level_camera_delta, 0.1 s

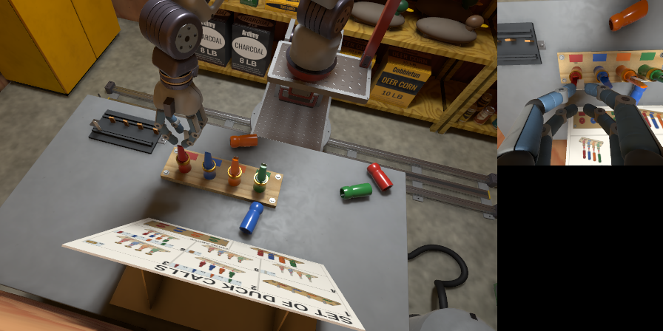R -116 556 423, -4 99 -10, 97 1 -25, 11, tips 18 -13 147, 18 14 146, -18 12 146, -18 -12 146. Camera 1583, 5 85 53, 100 -6 0

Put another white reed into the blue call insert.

R544508483496500500498t500502499i500498500m500500500r500500500
